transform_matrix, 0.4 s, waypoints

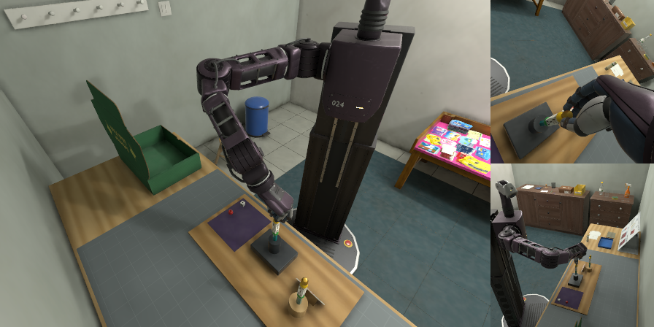R 474 -86 203, -1 -11 -99, -7 99 -11, 7, tips 12 30 105, 20 50 105, 4 49 105, -9 36 47, -18 35 43. Base. Camera 864 35 727, -67 -36 -65, -45 89 -2
matrix: -0.998 -0.066 -0.010 0.474 -0.064 0.992 -0.108 -0.086 0.017 -0.107 -0.994 0.203; gripper: 0.007; thumb: 0.012 0.030 0.105; index: 0.020 0.050 0.105; middle: 0.004 0.049 0.105; ring: -0.009 0.036 0.047; little: -0.018 0.035 0.043
base: 0.000 0.000 0.000

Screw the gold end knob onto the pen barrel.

matrix: -0.826 0.559 -0.072 0.472 0.564 0.823 -0.073 -0.085 0.018 -0.101 -0.995 0.201; gripper: 0.000; thumb: 0.012 0.041 0.101; index: 0.019 0.046 0.103; middle: 0.004 0.042 0.102
